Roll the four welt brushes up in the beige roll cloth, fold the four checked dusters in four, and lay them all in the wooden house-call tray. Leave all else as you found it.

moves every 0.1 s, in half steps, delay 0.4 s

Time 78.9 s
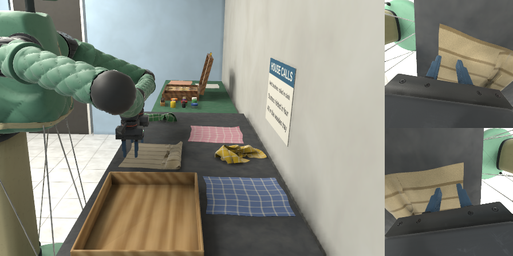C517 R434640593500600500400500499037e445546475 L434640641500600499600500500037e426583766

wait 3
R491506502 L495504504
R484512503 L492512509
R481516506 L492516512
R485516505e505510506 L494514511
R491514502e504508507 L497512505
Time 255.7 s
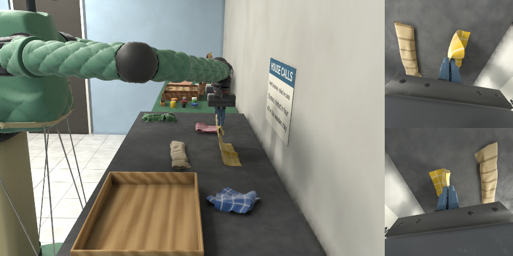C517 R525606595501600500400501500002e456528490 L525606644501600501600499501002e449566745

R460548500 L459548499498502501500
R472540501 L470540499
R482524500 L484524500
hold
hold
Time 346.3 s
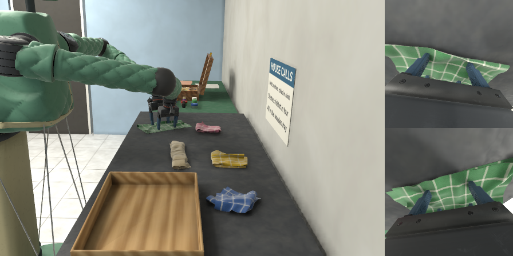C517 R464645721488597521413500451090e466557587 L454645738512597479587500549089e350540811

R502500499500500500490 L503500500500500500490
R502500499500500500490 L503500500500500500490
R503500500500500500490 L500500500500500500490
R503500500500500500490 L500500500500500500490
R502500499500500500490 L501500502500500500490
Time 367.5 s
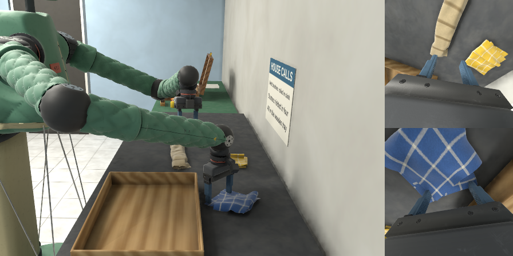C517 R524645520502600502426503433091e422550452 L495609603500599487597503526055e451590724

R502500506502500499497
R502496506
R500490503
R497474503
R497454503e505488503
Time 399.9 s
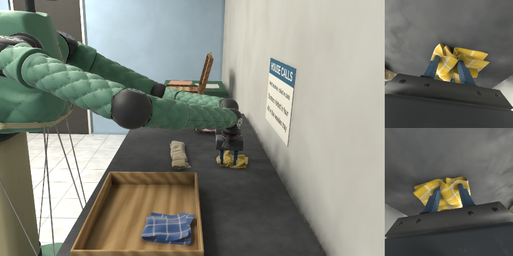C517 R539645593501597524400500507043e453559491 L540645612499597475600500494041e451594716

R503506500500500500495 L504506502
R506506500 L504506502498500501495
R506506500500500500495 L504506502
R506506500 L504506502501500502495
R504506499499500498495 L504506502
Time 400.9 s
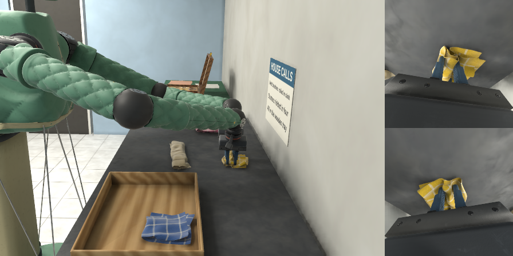C517 R542645593502597524400500507021e454560493 L543645612498597476600500493019e453593714

R498506501499500498495
L498506504500500500496
Le507496486
R497506500498500501497 L500506503503500500496
hold
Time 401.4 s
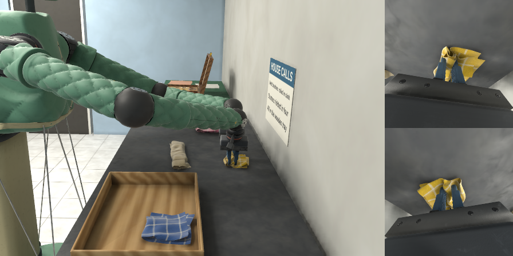C517 R543645593501597524400500507014e455559494 L544645612498597475600500494014e453593713

R499506498500500500497 L498506501500500500505
hold
R497506500 L498506504
hold
R497502500 L498502504
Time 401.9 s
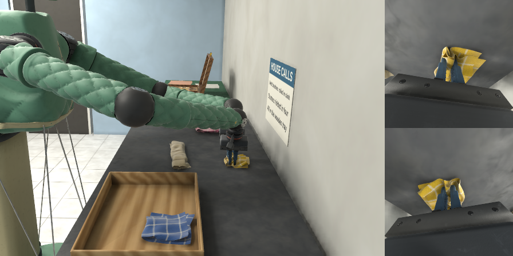C517 R543645593501597524400500507006e455559494 L544645612498597476600501493012e453592713

R497492500 L498492504
R497478500 L500478503
R497464500499500498505 L498464501502500499505
R496452501499500498505 L496452501
R496446501 L494448502
R494446500 L494446500
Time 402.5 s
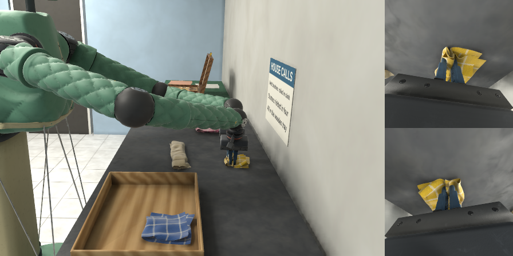C517 R544644593501597524400500507005e454558493 L544644612498597475600501493011e453591714

R493446495e507480505 L493444495
R490442485 L491440487498498501500
R485434476 L485434476
R478432466 L477432467e517474474
R473434460498498501500 L472434458
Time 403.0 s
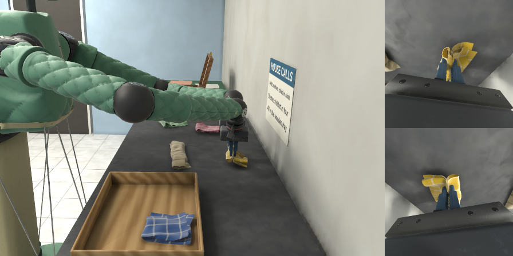C517 R543632592502597524400500507005e454552490 L543632612498597476600500493011e455587715

R471442454 L469442455500498500500
R469454452500498500500 L469454452
R469464450 L469466450500498500500
R467480447500498500500e477494467 L467478447500498500505
R465486438 L463486439499498498500
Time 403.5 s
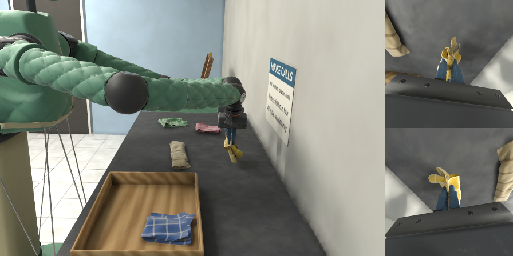C517 R538616584502597523400500506005e449544480 L539616603498597475600500494011e458581712

R459488432499496498500 L459488432
R456486425497496497500 L454488423499498496500
R453488419497496497500 L450488419498498494500
R452490414499498496500e444496445 L449488414498498494500e508504440
R451492410498498494500e439494445 L449490411498498494500e509502434
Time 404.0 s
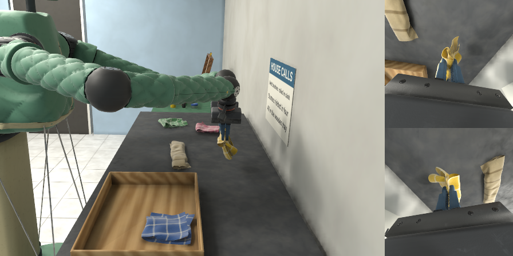C517 R530610569502597524400501505005e438541465 L530610588500597475600500496011e461581704

R451492413498498494500e438496447 L451490413498498494500e506504434
R451492413498498494500 L449494414498496494500e503508434
R455494420498496494500 L453494422498496494500
R454494426496498495500 L454494426498498494500
R457498432498498494500 L454498432498498494500
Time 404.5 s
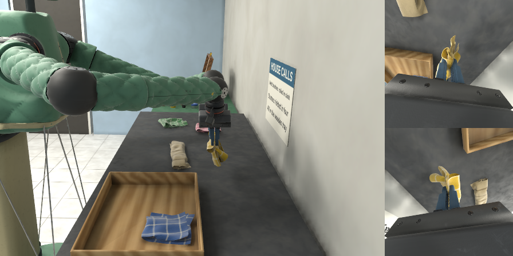C517 R518608547506597522400506502005e419539448 L518608566505596474600495498011e462582690

R457504432496498493500 L452502433498498491500
R455512433498498491500 L452510433498498491500
R452520433498498491500 L452520433498498491500
R454528434499498493500e440502473 L455526436498498491505
R460528442499498493500 L459528443498498491500
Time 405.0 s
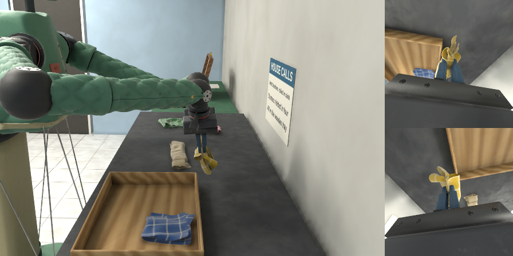C517 R507608526511597521401511500005e400538436 L506608545510596472599490501011e462584677

R466526452498498491500 L465526454499498493505
R473522465 L473520465499500493500
R482514479499500496500 L480514480
R491504492 L491504492
hold
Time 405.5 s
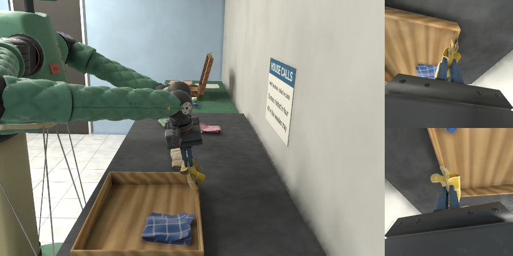C517 R496614509518596520402518498005e382539428 L495614528518594471598482503008e460588665

hold
R498496501
L497496503
hold
R497496500
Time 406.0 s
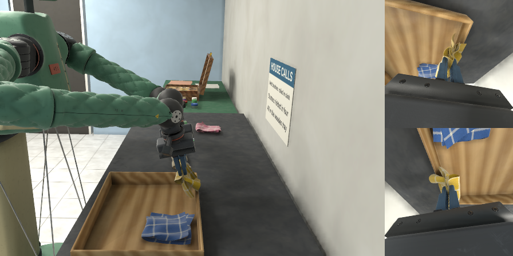C517 R493617505520596519402521498005e378539426 L492617524520594471598480503008e460589662

hold
hold
hold
hold
hold
hold
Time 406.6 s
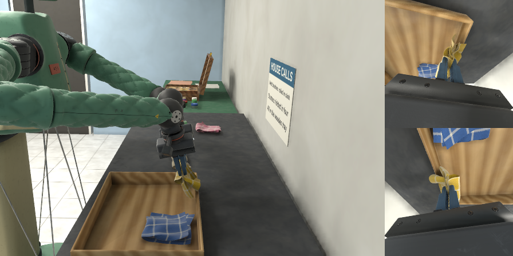C517 R493617505520596519402521498005e378539426 L492617524520594471598480503008e460589662

R489508502499500493500 L489508502499500493500e499498496
R480520501499500487500 L479520503499500487500e496504498
R470530499500500484500 L470528502500500484500
R466532500499498487500 L464530502501500489500
R464534502 L464532502
R464532502500500500500 L464534502
R467530502500500506500 L466530503500500506500
R469526501498500510500 L469526503501500510500
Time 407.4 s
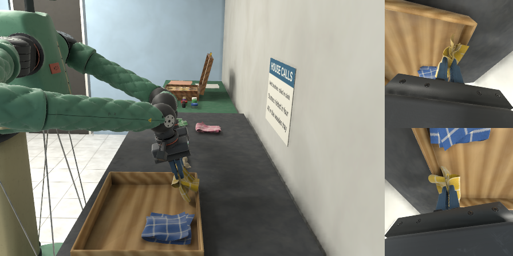C517 R489622505528594519404529498005e371539425 L488622524528591471596472503008e458592664

R470524502499500514500 L471522504499500514500
R474520501500500518500 L476520503499500517500
R480518501500500521500 L479516503500500521500
R484516500498500523500 L483516502498500523500
R493518501497500521500 L491516502499500520500
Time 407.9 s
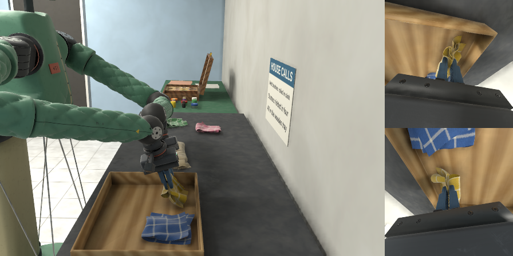C517 R481631505524595519403526497005e369541424 L480631524525593472597475503008e455598665

R501516502498500515500 L503516503499500517500
R507516502498500513500 L507516502501500513500
R510516502499500511500 L510518502501500510500
R511516501 L510516502500500506500
R510516502500500503500 L510516502498500504500
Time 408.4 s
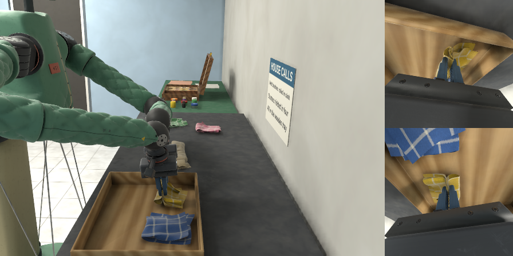C517 R477637505507598519400508497005e375543426 L476636524508595470600492503008e452602664

R508514501 L508512503
R506510500498500501500 L505510503501500502500
L503504503
hold
R498502501500500500500
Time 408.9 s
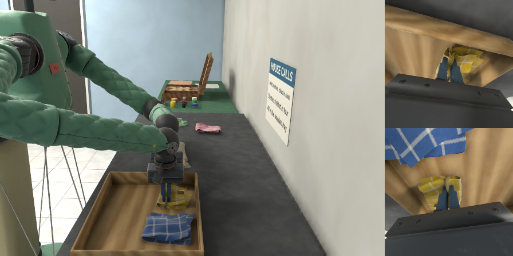C517 R480642505500598519400501497005e381545428 L479641524501595470600500503008e451604663

hold
hold
hold
R497502503498500501514 L497500503498498501507
R496502501500500503508 L495502504500498503515
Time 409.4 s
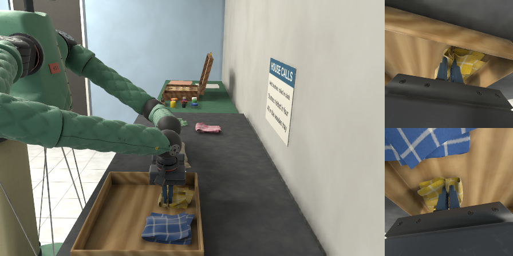C517 R481643505499598519400500497005e382545428 L480642524501596471600500503008e451604662

R493502501 L494502502500500503504
R490502501498500501513 L491500502
R489498502 L489498502500500500495
R487498503500500500513 L489498502500500500510
R489500502 L489498499
R490498501499500498506 L490498501500500500507
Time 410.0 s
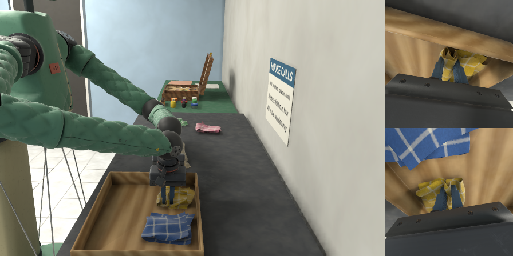C517 R480643504498598519400498497013e382545428 L479643524499595470600502503023e451605663

R491498502 L490498501
R490500504500500500507 L489498502500500500507
R490498504 L489498502
R489498502500500500507 L490500501500500500506
R489500502 L490500501
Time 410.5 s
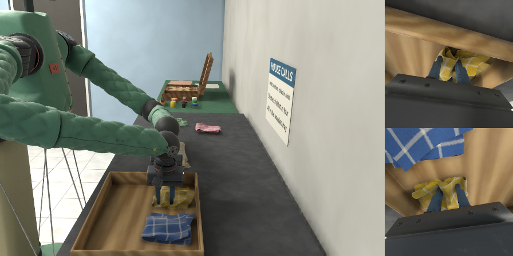C517 R478643504498598518400499497032e381545428 L477643524499596470600502503032e450606663

R489500502500500500507 L490498501500500500507
R489500502 L491500502
R490500501500500500507 L491500502500500500506
R490500501e507498502 L489500502
R489500502500500500507 L489500502500500500507
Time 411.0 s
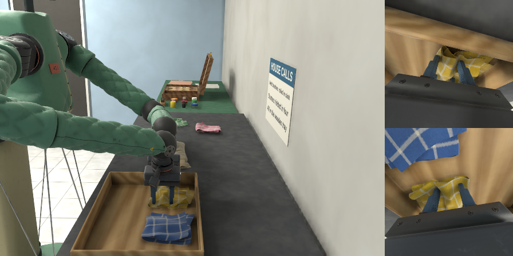C517 R476643505498598518400499497052e379545427 L475643524499596471600502503052e450606663

R489500502 L490500501
R489500502500500500508 L490500501500500500506
R489500502 L489500502
R489500502500500500504 L491500502500500500504
hold
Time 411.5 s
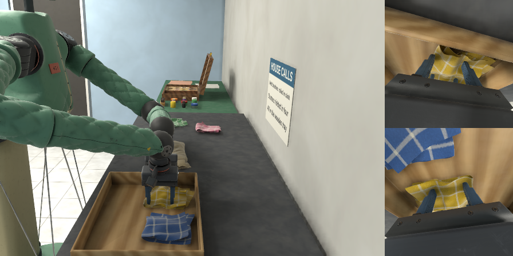C517 R474643504499598519400499497065e377544427 L473643524500596470600501504066e450607663

R498500501500500500505 L500500503500500500504
R501500502 L503500503
R501500502499500498505 L504500502500500500505
R501500502 L504498502
R501500502499500498505 L504498502500500500504
